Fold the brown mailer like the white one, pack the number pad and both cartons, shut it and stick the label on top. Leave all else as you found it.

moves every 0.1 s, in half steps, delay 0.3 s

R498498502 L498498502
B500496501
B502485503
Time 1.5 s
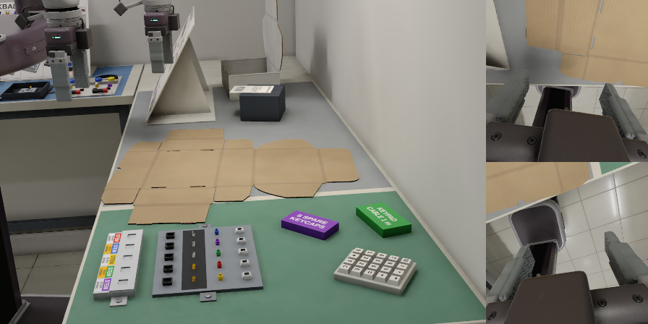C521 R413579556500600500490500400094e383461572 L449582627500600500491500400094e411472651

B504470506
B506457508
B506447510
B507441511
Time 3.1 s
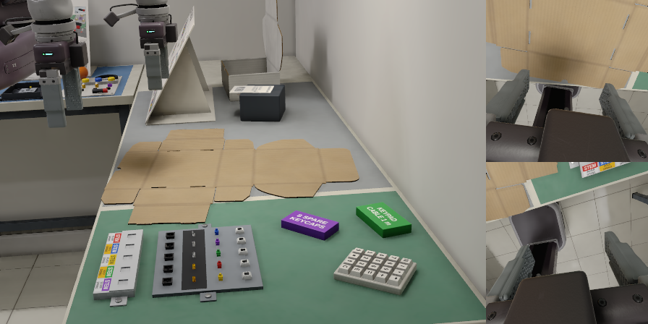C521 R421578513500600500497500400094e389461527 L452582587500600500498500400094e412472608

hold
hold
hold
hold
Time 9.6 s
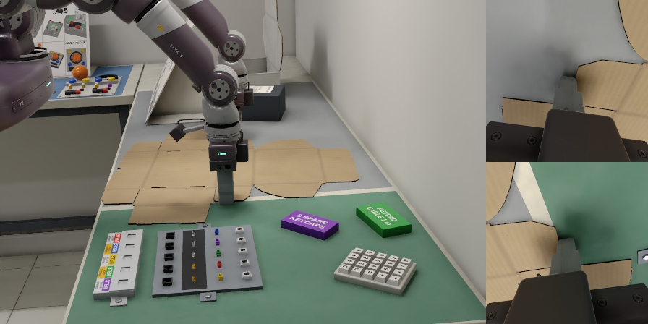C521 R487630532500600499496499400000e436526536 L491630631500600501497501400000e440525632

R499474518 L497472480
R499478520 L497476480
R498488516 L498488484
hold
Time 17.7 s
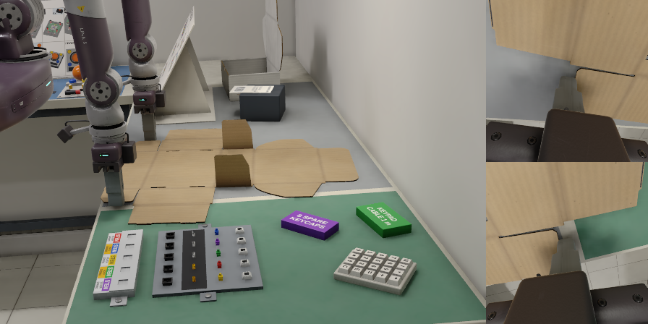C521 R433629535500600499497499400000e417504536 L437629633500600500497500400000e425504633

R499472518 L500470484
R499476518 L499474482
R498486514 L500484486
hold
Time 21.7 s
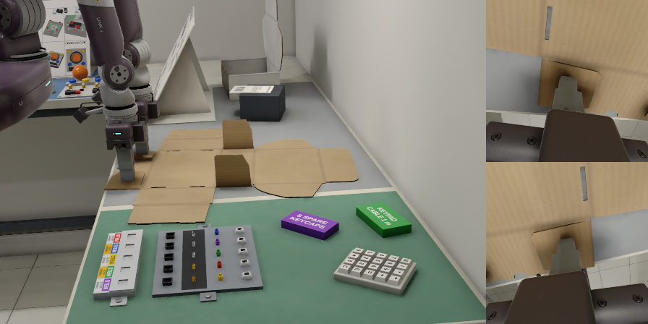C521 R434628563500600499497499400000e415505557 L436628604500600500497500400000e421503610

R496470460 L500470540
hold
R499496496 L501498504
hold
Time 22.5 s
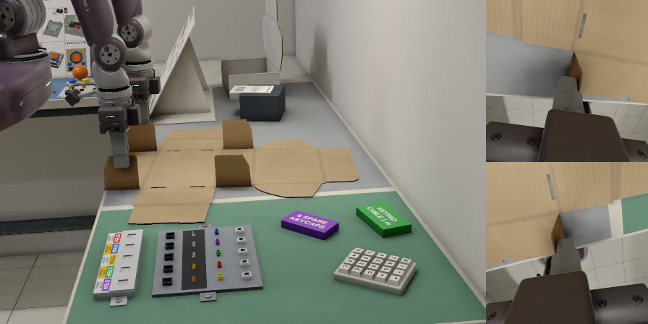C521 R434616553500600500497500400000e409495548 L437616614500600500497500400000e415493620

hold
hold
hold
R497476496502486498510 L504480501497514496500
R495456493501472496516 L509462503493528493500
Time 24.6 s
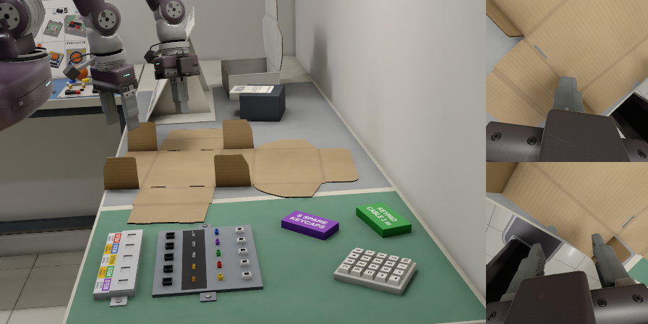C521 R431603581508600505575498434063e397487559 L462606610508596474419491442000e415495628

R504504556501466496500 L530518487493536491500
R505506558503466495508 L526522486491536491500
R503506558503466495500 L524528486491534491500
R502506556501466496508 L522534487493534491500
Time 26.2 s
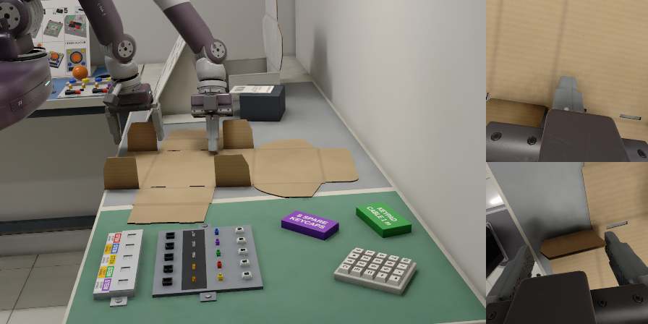C521 R434622611509599513599493490094e405506580 L478628603499590457400501504000e434524630

R502500500
R504500499
hold
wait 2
R512500500
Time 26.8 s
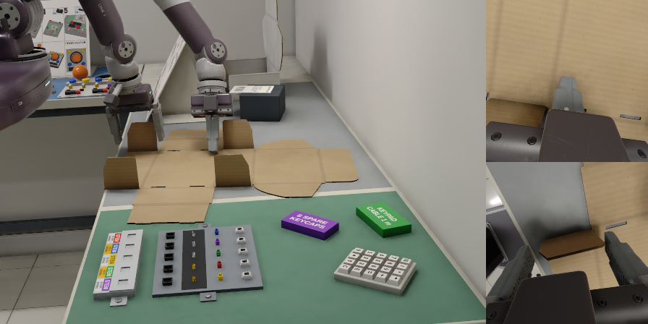C521 R435622611509599513599492490094e405506580 L478628603499590457400501504000e434524630

R525498502500502500500
R527484502
R524468500
R528460500
R532462499500500500494
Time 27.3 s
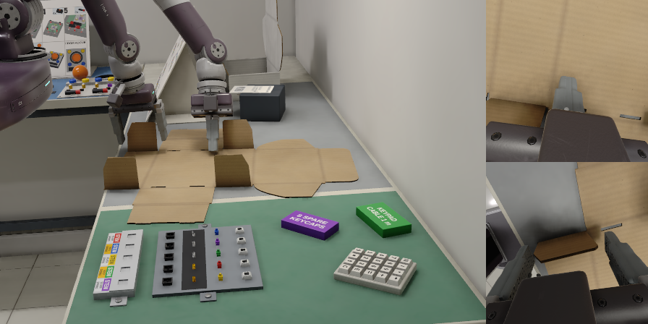C521 R437622611509599513599493490094e406506580 L478628603499590457400501504000e434524630

R536466499
R542472500502500498491 L496514499
R544482498
R538488496
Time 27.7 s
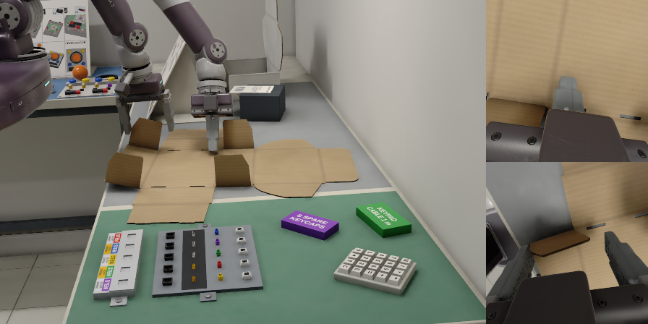C521 R441615611508599513599494490089e406503577 L478628603500590457400501504000e434524630

R503496493
R466502487
R435516473
R424534463500500498497
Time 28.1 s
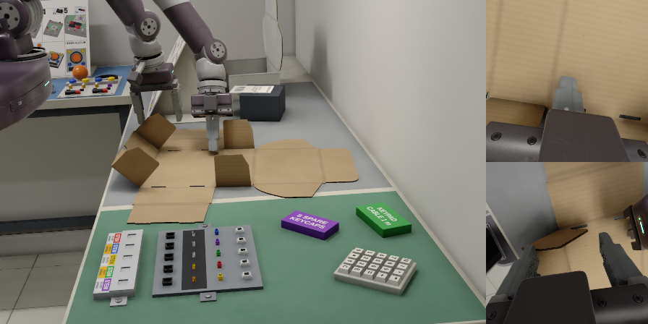C521 R448610611507599514599494490080e408502575 L478628603499590457400501504000e434524630

R438556461506492499500
R462568463512486500495
R484562462514488502500 L496514499
R493542467514494502500
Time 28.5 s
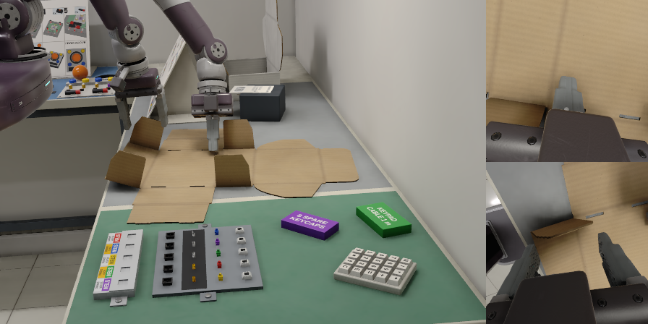C521 R437614606509599514599493490077e404500574 L478628603499590457400501504000e434524630

R497520480510498501500
R499508492504500501500
R500500498
hold
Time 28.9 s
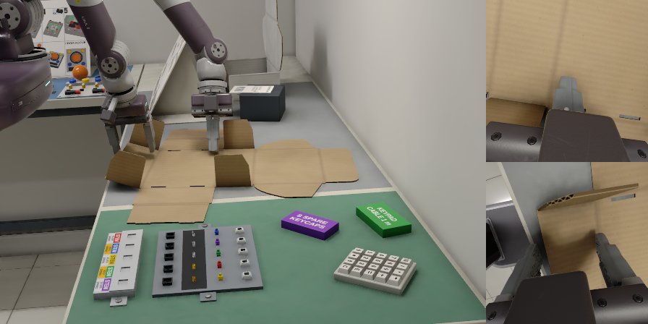C521 R433626599506597524600494496072e403509567 L478628603499590457400501504000e434524630

R502498500
R510496501502500500500
R520490501504502499496
R524476500506500501500
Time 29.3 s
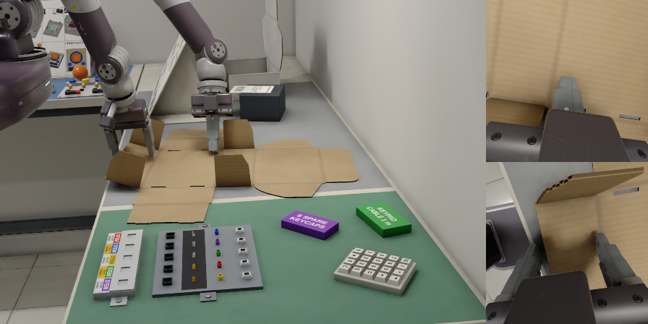C521 R432627598506596526600495496072e402510565 L478628603499590457400501504000e434524630

R524464498510500502497
R532458499512500502500
R538462500512500502495
R544468499510500501500
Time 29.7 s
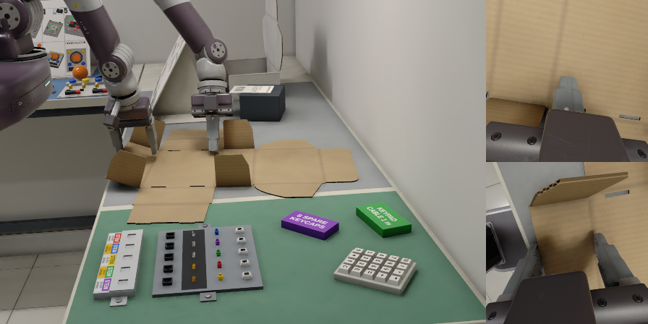C521 R435624599505596528600496496069e403510564 L478628603499590457400501504000e434524630

R550476499510500501496
R554484498510502501500
R548490499510502501480
R520494499
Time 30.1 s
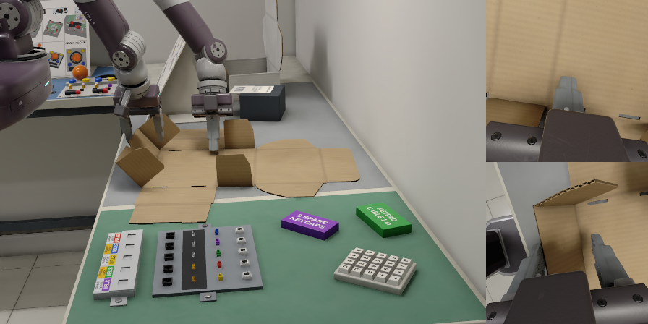C521 R441616598502593536600499496062e404507559 L478628603500590457400501503000e434524630

R488498502504500497480
R472498502
R476500502500500498481
R486502500
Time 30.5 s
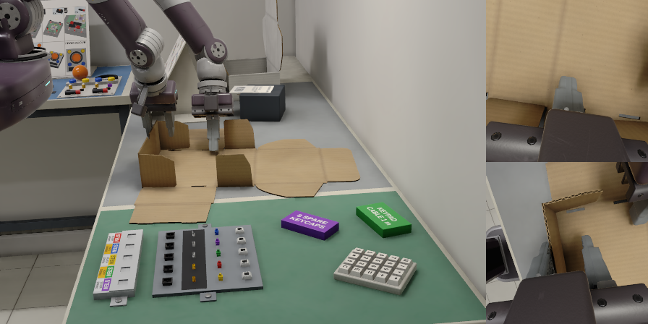C521 R449614598501591541600501495039e407509557 L478628603499590457400501503000e434524630

hold
hold
R496502499
R496506499
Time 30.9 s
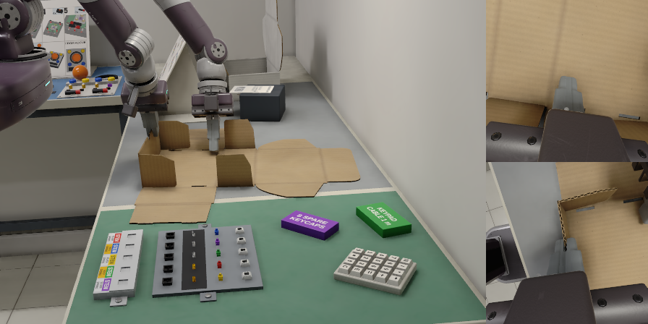C521 R444614598503591542600499496002e404508557 L478628603499590457400501504000e434524630

R496508499
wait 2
L496468501500500502525
L500422502500500502540
L511400504500500500540
L516412510502502500534
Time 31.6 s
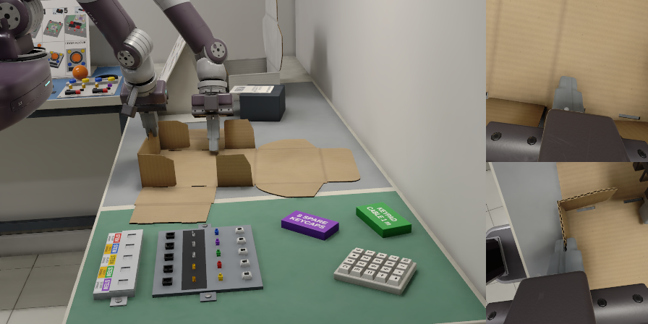C521 R444614598503591542600499496002e404508557 L478628603499590457400501504000e434524630

L520438513508500501500
L527460516514500502507
L531478516526500500500
L531492518534500499508
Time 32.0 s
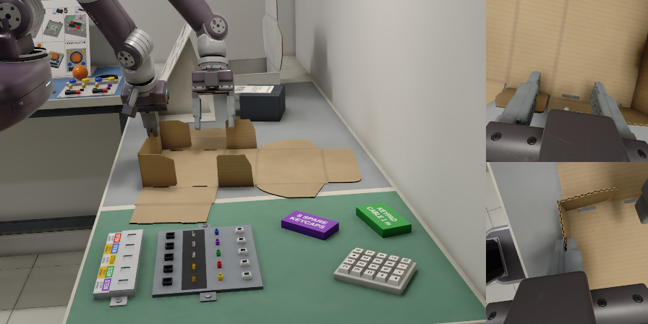C521 R445614598504591542600498495002e403508557 L480612604499591458400501504074e430513631

L529502518540500498500
L529508518540500496505
L527526516534500497500
L522546513526500498500
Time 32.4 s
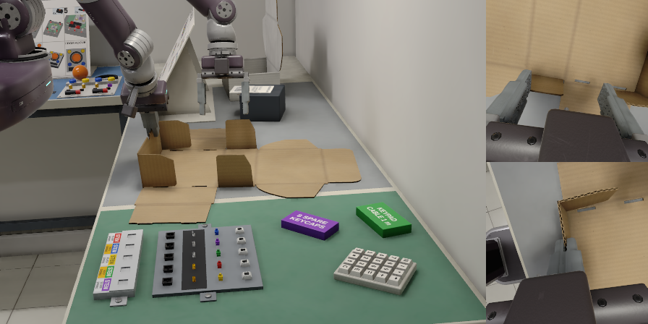C521 R445614598504590543600498495002e403508557 L486607608498596473400500504089e431511628

L513564508516500500500
L502570502
L486550502
L474522502
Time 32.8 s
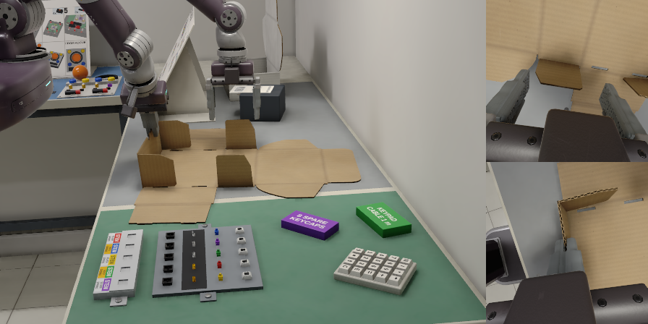C521 R445614598504590543600498495002e403508557 L491612611499600497400499504094e435518622

L470490500
L466472501
L462464502
R498508500498502500500 L458466502
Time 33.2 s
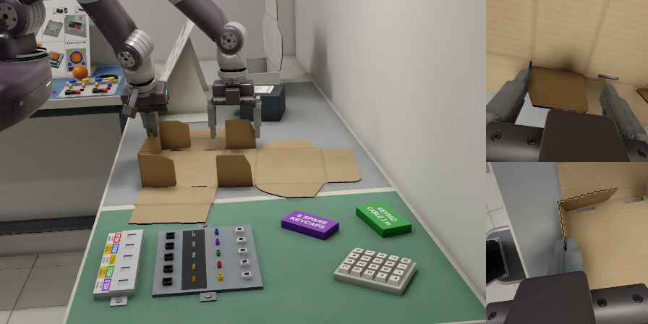C521 R444614598503590543600499495002e403508556 L490622612500600500400500504094e436523621

R500508500 L452472503
L448478502
L446486502
L444492502501500506493
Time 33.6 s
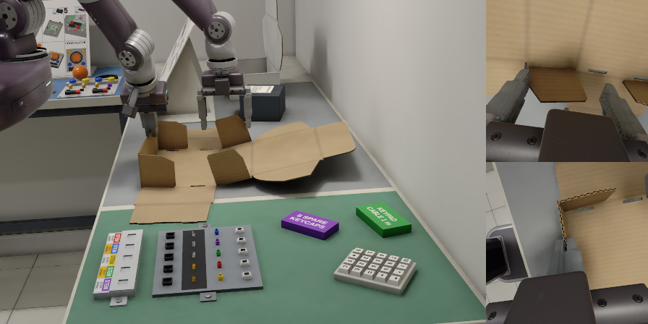C521 R444614598501590543600501497002e404508557 L485615612502600500400502504094e431514621

R500508500 L444498504
L444506504499500508494
L446516504
L448522504501500508490
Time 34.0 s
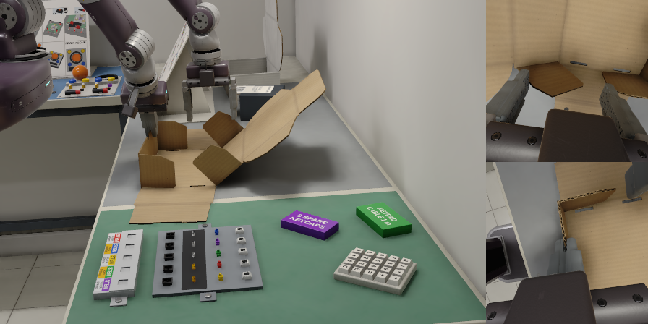C521 R444614598501590543600501497002e404508557 L477610612503600500400503504088e425506622

L460524502501500508500
L478520501499500506490
L490516501499500506500
L490512501
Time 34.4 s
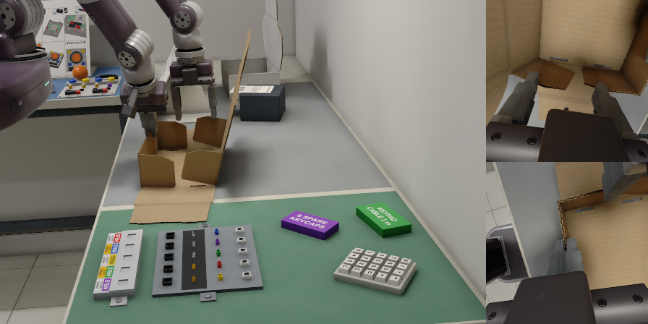C521 R444614598501590543600500497002e404508557 L467610613503600500400503504072e421502622

hold
hold
R502508500498504500524 L492512501
hold
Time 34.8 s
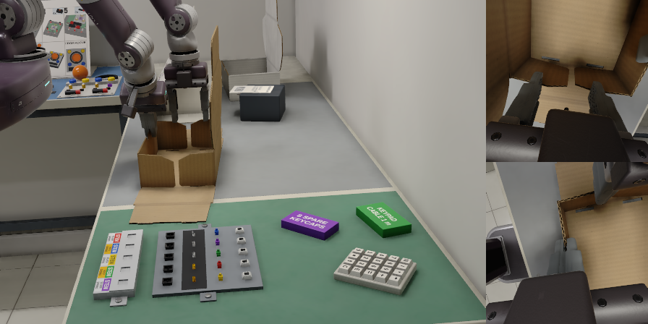C521 R444614598501590543600500497002e404508557 L465611613502600499400502504062e420502622

hold
R500500500498500498500
R500492498
R503458491498504500500
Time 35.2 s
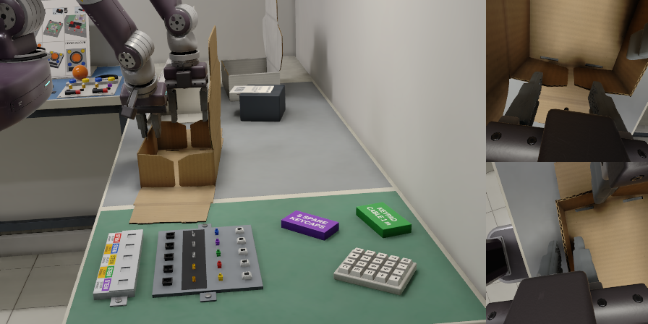C521 R444615598501590543600501496026e405508557 L464611613501600500400502504062e420502622

R505428481498508502500
R508438458497518505500
R513470437493530507497
R517490423491538509500
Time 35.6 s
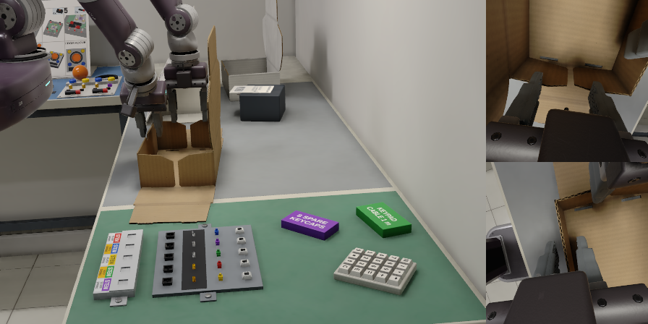C521 R444612598502591542600500495026e403506556 L464611613501600499400501504062e420501622

R518496416491538509500
R518496414491538509500
R518496416489538510500
R516498417489538510500
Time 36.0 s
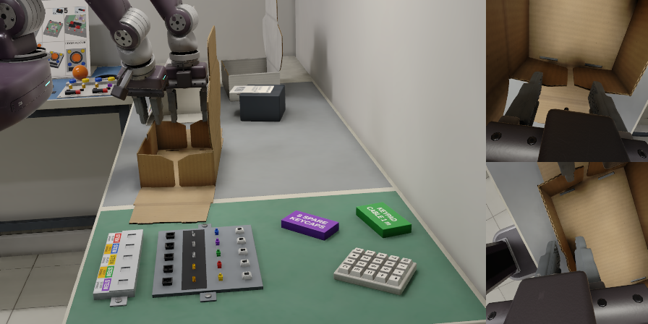C521 R447603586506592538597504476023e401498551 L464611613501600499400501504062e420502622

R516500415489538510497
R518502414491538509500
R518504416491538509497
R518508414489540510500
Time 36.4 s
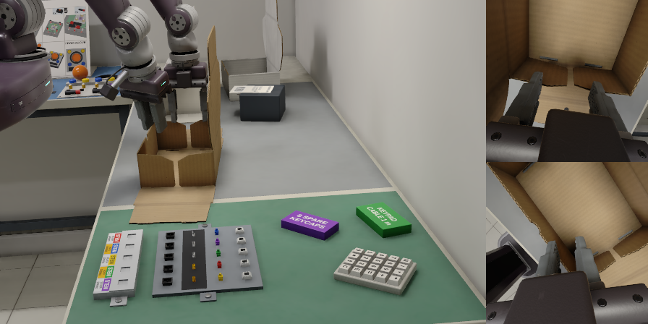C521 R450602569509595530587508451023e401495545 L464611613501600500400501504062e420502622

R518508416489540510500
R518510416489538508500
R518510416489538508497
R518510416491538509500
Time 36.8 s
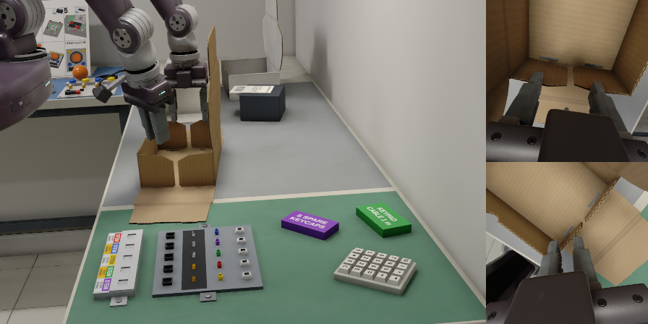C521 R454603552510597522570510429019e404495539 L464611613501600500400501504062e420502622

R516514419491538509500
R515520421489538510500
R509528424489538508500
R504538429489540508500
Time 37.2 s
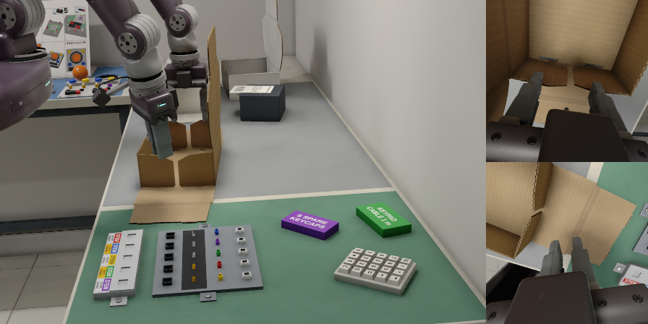C521 R458605535508599514548509412016e409496532 L464611613501600500400501504062e420502622

R500546433491538507497
R497554436491538509500
R495552442491536509500
R497534464493524505500
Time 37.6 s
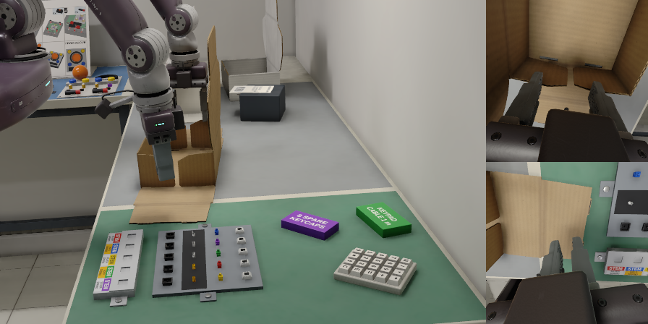C521 R461611519505600506522505403016e414501526 L464611613501600500400501504062e420501622

R498512486
hold
hold
hold
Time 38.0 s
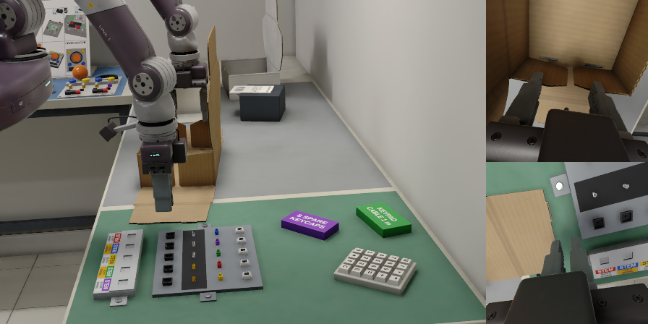C521 R460621508500600501499501400013e420509521 L464611613501600500400501504062e420501622

hold
hold
hold
R498500502
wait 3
R497528505 L494512501500500502504
R495554505 L492512501
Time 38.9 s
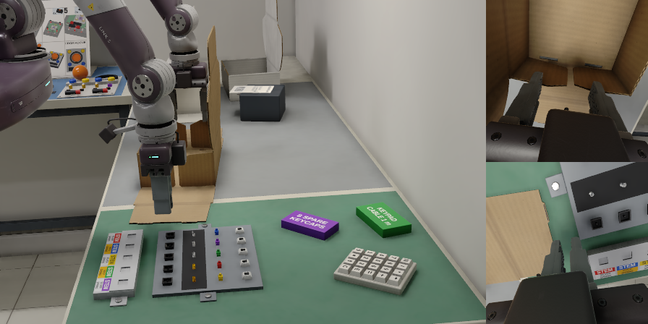C521 R460621508500600500498500400013e420509521 L464611613501600500400501504062e420502622

R495552505
R496530503
hold
R498502500
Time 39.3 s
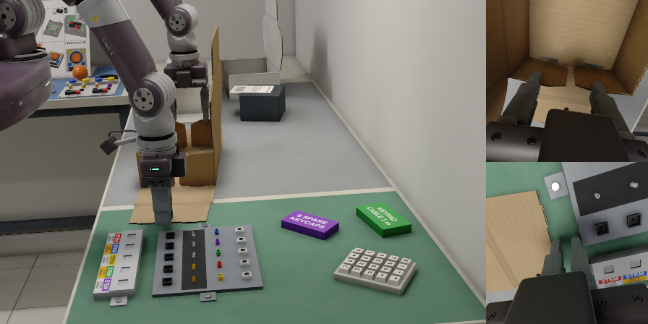C521 R460628508500600500498500400013e421513521 L464611613501600500400501504066e420501622

hold
hold
R499500506
R498498512
R498498514
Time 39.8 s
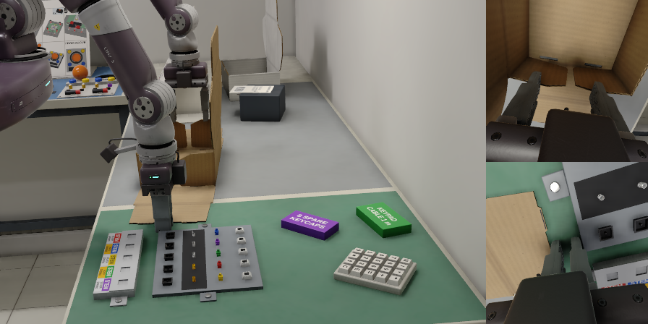C521 R459630508500600500498500400013e423516520 L464611613501600500400501504066e420501622

R499496510
R499492508
R499488508
R499482508
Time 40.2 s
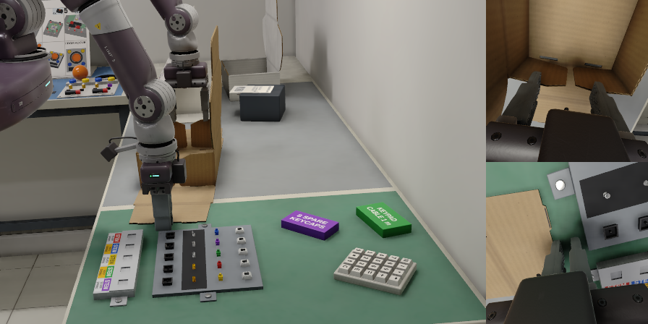C521 R459630510500600500498500400012e422515521 L464611612501600500400501504066e420501622

R499474510
R500468516
R501466518
R498476516
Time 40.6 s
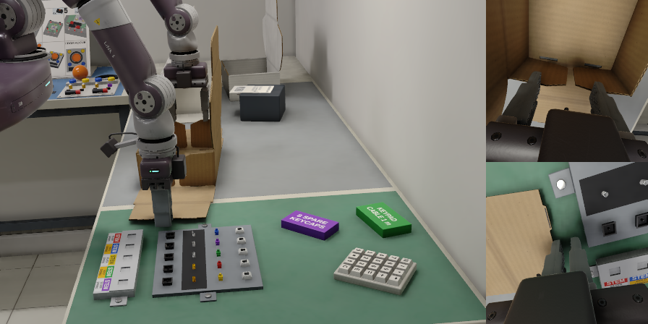C521 R459628510500600499498499400012e422514522 L464611612501600500400501504066e420501622

hold
hold
hold
R499484518
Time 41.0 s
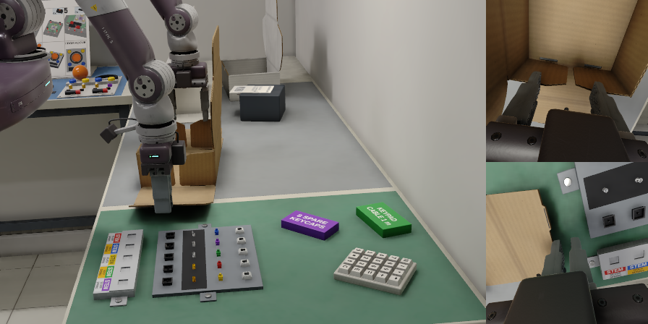C521 R460622512500600499498499400012e420510523 L464611612501600500400501504066e420501622

R500470528
R500468538
R500474540502500502504
R499480545
